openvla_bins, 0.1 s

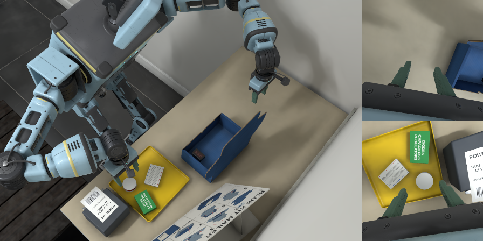R -193 199 1317, 10 61 79, -69 61 -39, 71. L 311 -100 1450, 4 56 83, -68 62 -39, 50. Base. Camera 1330, 3 -52 -86

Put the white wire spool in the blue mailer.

127 135 137 128 128 128 165 128 128 128 128 128 128 117 128 128 128
